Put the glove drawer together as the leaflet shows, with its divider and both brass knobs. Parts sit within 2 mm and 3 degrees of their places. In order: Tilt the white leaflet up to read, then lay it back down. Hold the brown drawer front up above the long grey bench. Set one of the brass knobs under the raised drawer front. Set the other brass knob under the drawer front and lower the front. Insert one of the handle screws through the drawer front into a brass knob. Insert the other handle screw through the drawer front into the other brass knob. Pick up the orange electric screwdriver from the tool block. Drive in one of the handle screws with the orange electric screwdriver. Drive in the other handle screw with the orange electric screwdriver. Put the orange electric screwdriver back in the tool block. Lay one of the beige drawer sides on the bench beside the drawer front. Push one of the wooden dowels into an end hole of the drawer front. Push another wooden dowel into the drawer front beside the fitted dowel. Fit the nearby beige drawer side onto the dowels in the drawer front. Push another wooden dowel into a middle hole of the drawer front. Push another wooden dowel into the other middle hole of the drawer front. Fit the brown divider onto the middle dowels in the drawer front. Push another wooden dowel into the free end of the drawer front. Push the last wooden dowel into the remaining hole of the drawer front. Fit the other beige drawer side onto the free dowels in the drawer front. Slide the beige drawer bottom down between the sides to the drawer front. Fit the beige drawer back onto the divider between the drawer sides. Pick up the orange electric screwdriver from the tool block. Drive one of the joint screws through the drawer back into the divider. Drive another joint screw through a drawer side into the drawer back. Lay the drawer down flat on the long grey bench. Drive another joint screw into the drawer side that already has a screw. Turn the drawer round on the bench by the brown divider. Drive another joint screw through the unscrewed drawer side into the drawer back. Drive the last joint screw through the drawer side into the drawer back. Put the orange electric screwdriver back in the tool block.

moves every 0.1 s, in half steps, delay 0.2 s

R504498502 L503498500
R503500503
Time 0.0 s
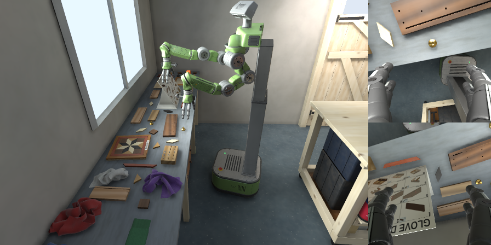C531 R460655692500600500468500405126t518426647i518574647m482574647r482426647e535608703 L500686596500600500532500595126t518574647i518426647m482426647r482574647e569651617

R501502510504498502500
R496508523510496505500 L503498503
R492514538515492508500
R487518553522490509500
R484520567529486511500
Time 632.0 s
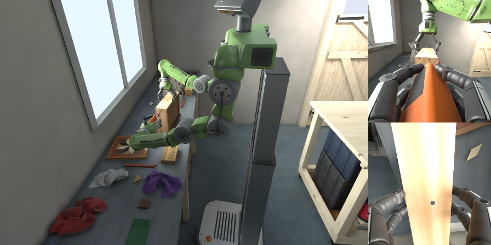C531 R462668613500600502404499529073t517454646i518542646m482543646r482454646e525623570 L447669547527498596596498473015t520515644i518483645m482481645r482519645e497639463

hold
hold
L509496516
hold
hold
hold
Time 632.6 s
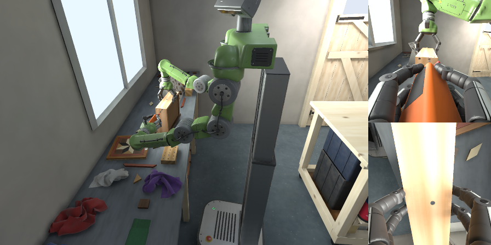C531 R462667614500600502404499529073t517454646i518542646m482543646r482454646e525623570 L447669547527498596596497473015t520515644i518483645m482481645r482519645e497638463

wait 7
R496496484497498500500 L506494500
R498496489 L502496484
R502496496499498499500 L497496467498502507500
R504496502499498499500 L496498452497504508500
R504496502 L504496449489512521500
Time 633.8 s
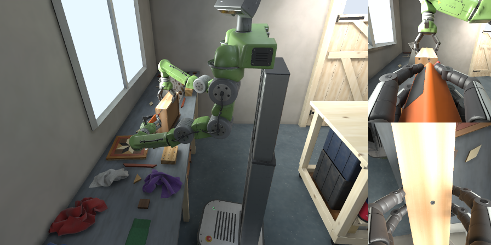C531 R461668613499600501404499528073t518454646i518542646m482543646r482454646e525623570 L447669546527498596596499473015t520515644i518483645m482481645r482518645e497639462

L515494458479520533500
L524492467473528542500
L531494471470532544500
L533494477469534546500
L533496483469536543500
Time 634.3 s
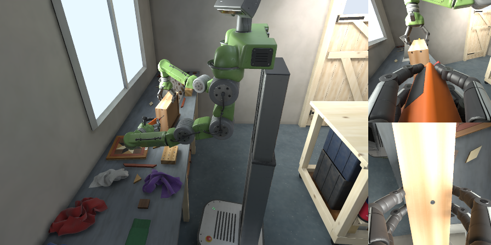C531 R461668613500600500404499527073t518454646i518542646m482543646r482454646e524623571 L449669535538517591591514460015t520515644i518483645m482481645r482518645e497636459

L533496485469536543500
L534494487469536543500
L534492490467536544500
L536492491469534546500
L537494493470534544500
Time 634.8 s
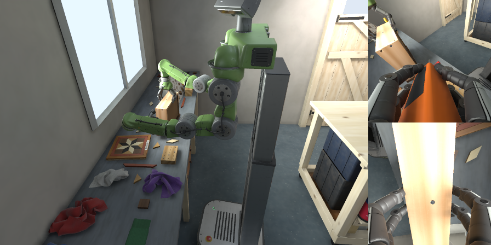C531 R461668613499600500404499527073t518454646i518542646m482543646r482454646e524623571 L457670530548556568564530429015t520515644i518483645m482481645r482518645e500631462

L538496491469534543500
L537498490469534543500
L537500487469534543500
L539506488469534543500
L540514490468534541500
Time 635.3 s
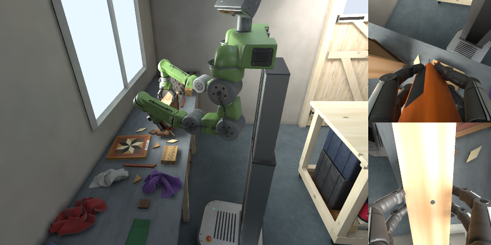C531 R462668613499600500404499527073t518454646i518542646m482543646r482454646e524623571 L465670527535587534528525407015t520515644i518483645m482481645r482518645e509628466

L538522491469532537500
L533526491475528532500e538520500
Re497496503 L521536494484520521500e526520495
L513540496493510510500
L506528497497504503500
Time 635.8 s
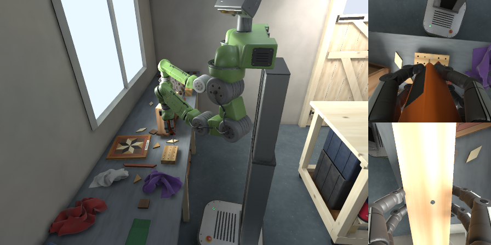C531 R462668613499600500404499527073t518454646i518542646m482543646r482454646e524623571 L473675524506600503494503400015t520515644i518483645m482481645r482518645e520633467

hold
hold
hold
hold
hold
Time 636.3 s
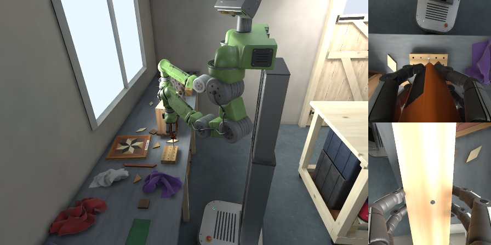C531 R461668613499600500404499527073t518454646i518542646m482543646r482454646e524622571 L475681523502600498489499401015t520515644i518483645m482481645r482518645e522636467

hold
L503498500
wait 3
L500506497
L499516499
L500514500
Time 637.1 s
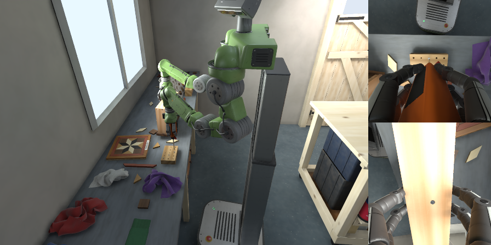C531 R462668613499600500404499527073t518454646i518542646m482543646r482454646e524622571 L475681524502600499489499401015t520515644i518483645m482481645r482518645e522636467

Rt500540490i501443476m501441475r501561475 L500508500
L501504499
L503502497
L503500497
L501502499
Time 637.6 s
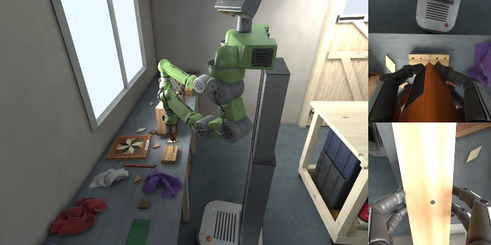C531 R462668613499600500404499527073t518454646i518542646m482543646r482454646e524622571 L474685524502600498489499401015t520515644i518483645m482481645r482518645e522638467

L501502499
L503504497
hold
hold
L502502496
